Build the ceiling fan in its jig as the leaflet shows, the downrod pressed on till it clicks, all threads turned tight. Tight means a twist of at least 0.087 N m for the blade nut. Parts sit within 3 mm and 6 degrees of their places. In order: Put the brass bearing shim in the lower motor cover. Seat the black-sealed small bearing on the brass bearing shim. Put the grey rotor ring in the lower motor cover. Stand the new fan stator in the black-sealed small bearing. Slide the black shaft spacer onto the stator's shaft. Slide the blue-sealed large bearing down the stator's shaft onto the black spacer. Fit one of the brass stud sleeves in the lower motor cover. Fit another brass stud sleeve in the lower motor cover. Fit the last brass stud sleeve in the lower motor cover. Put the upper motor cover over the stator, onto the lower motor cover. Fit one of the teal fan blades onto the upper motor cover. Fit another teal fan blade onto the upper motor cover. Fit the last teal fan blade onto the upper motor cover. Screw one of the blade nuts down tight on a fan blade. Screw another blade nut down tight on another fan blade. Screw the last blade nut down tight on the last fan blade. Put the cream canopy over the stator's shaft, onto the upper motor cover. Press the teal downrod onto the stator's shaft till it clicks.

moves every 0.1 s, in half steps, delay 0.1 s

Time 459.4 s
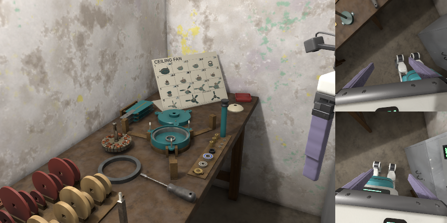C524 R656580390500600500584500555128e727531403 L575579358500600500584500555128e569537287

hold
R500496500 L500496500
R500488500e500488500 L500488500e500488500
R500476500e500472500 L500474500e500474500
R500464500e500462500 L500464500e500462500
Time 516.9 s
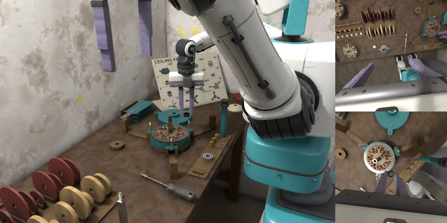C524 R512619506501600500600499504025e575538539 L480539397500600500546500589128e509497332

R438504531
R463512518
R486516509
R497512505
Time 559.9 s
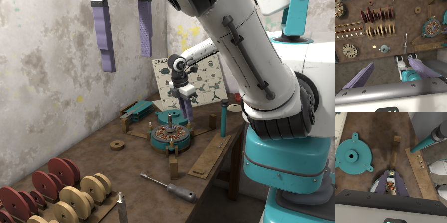C524 R520634528517598511553500415025e578545542 L480539397500600500546500589128e509497333

R470500598494500511540
R465514611493500513540
R466520615493500513540
R466522615493500515533
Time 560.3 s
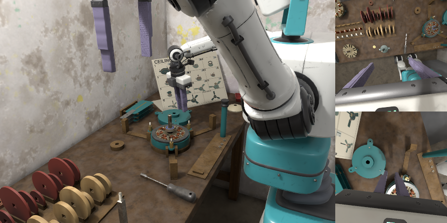C524 R514634551509599505553499415048e580550543 L480539397500600500546500589128e509497332

R471528602493500513500
R476534581496500509500
R483532548499500506500
R491524521501500504500
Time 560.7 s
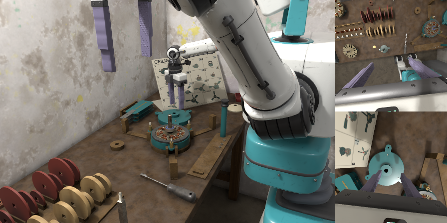C524 R508641571501600499553499415070e573557540 L480539397500600500546500589128e509497332

R496514507
hold
hold
hold
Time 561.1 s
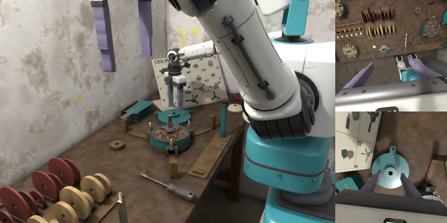C524 R508643572500600500553500415070e573558540 L480539397500600500546500589128e509497333

R495508497
R491518496
R491534496
R492544498
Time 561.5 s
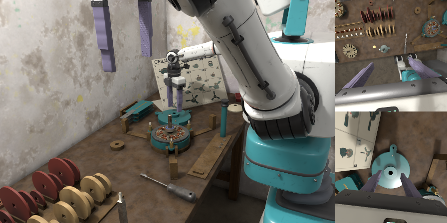C524 R506646572500600500553500415070e571560539 L480539397500600500546500589128e509497333

R494538499
R496524499
R500512500
hold
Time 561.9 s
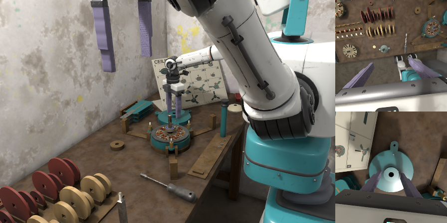C524 R505653572500600500553500415070e568564537 L480539397500600500546500589128e509497333

hold
R500500500500498500470
hold
R500500500500500500500
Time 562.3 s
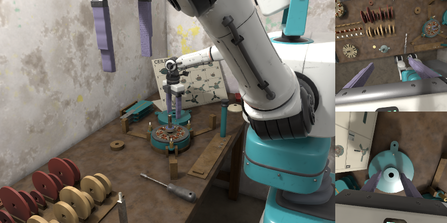C524 R505653572500600500554500416070e569564537 L480539397500600500546500589128e509497333

hold
hold
hold
hold
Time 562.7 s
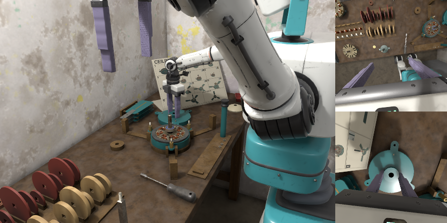C524 R505653572500600500553500415053e569564537 L480539397500600500546500589128e509497333

hold
R500486500
R500470500
R498442500
R499420496e516450510
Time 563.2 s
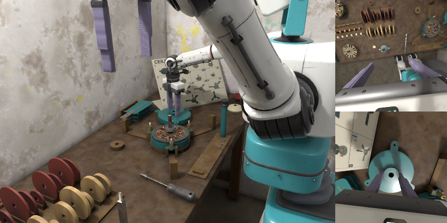C524 R506647572500600500553500415053e570560539 L480539397500600500546500589128e509497333

R498412481
R498416465
R495424441500502500500
R494430425
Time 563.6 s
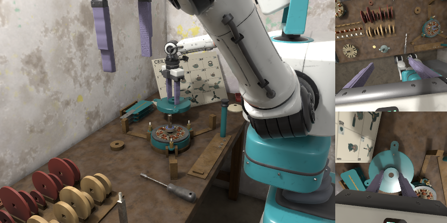C524 R505629564500600500553501415053e575549541 L480539397500600500546500589128e509497332

R494434417
R492434414
R491440412498502500500
R492448408
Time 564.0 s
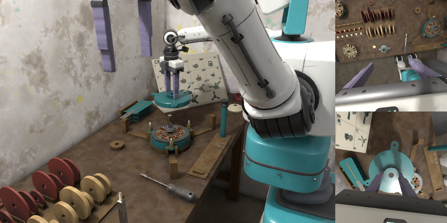C524 R503615545499600500552501415053e578542541 L480539397500600500546500589128e509497332

R491458404
R489468399500502500500e481474485
R491476400e475474482
R492484408
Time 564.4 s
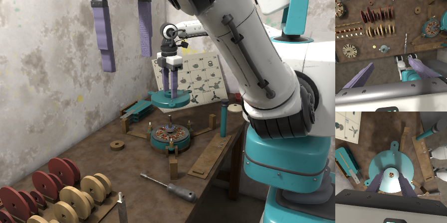C524 R501608523500600501551501414053e574536538 L480539397500600500546500589128e509497332

R493508429498500500500
R496538452
R499564477
R499572494
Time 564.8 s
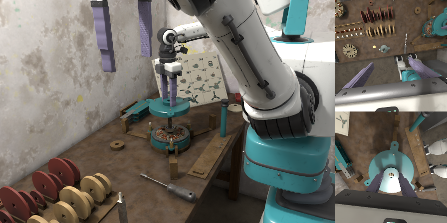C524 R500616512500600500551500414053e570539537 L480539397500600500546500589128e509497332

R500556500
R500534500
R500514500
hold
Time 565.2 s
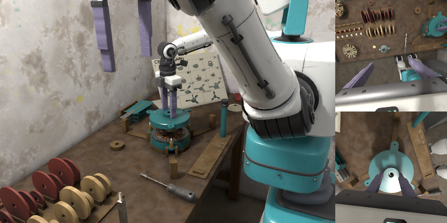C524 R500625512500600500551500414053e569543537 L480539397500600500546500589128e509497332

hold
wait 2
R500502500500502500500
R500508500
R500514498
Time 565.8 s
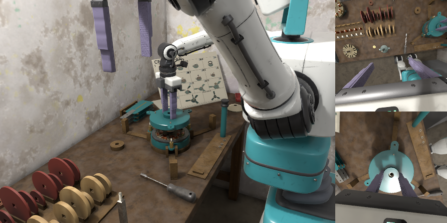C524 R500626512500600500550500413053e569544537 L480539397500600500546500589128e509497332

R500512498
R500506498
hold
R500498500
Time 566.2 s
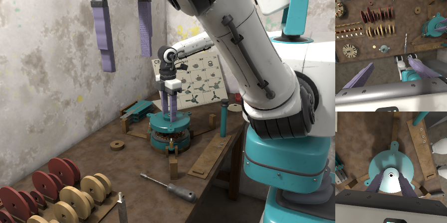C524 R500628511500600500550500413053e568544537 L480539397500600500546500589128e509497332

hold
R500498500
R500504500
R500514500
R500528500
R498536500e491510496
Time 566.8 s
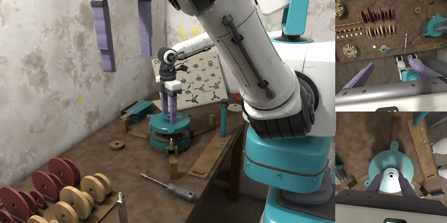C524 R500631512500600500550500413053e568546537 L480539397500600500546500589128e509497332

R500532498
R500518500
R502508500
R500504500
